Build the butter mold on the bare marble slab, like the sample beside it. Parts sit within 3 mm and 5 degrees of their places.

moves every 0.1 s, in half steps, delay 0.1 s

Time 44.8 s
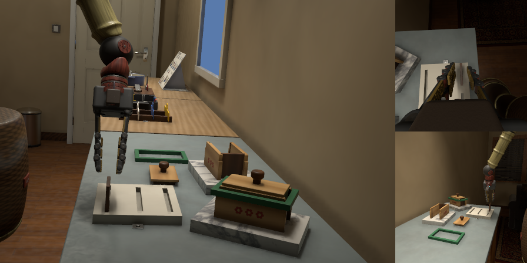C512 R456574506507587452401500486032e391429556

hold
hold
hold
R499498502
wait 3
R498504501502500499500
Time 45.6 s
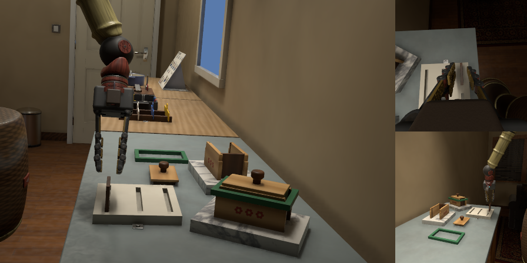C512 R456574506507587452401500486032e391429556

R495514503
R495530503
R498540501501500498500e532526491
R498542501e534526491
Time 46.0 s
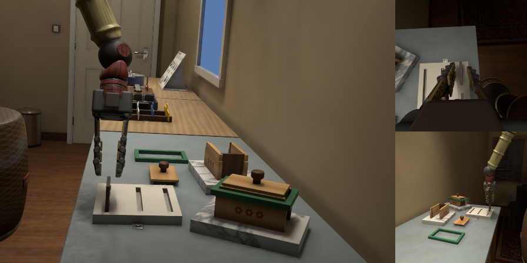C512 R455580506507588453401501486032e394432555

R498534499501500498488
R498524501
R498512501
hold
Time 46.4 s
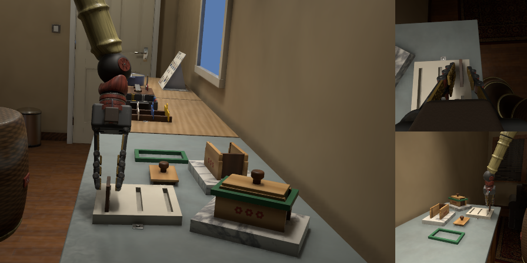C512 R456585506507588453401501487029e398435554

hold
hold
R498498499500500500480
hold
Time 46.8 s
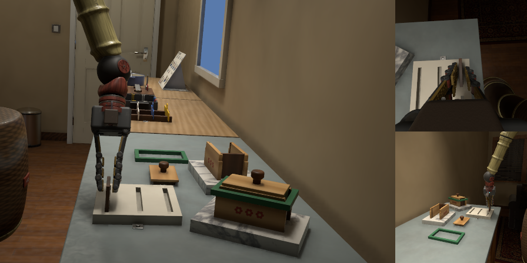C512 R456586506508588453401501486019e398436554

hold
R498496501
hold
hold
